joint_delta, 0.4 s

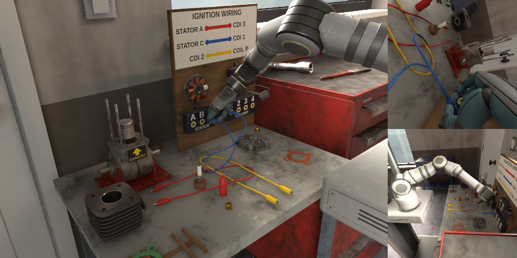R joints -32 70 -58 79 -74 -77 31, 604 70 86, 40 0 -92, -1 100 0, 2, tips 15 29 90, 15 49 92, 6 38 53. Torso joints 586. Base. Camera -74 629 440, 75 -53 -39, -59 -81 -5

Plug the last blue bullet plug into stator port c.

R502501500495501502502498t502514493i502487492m500500500
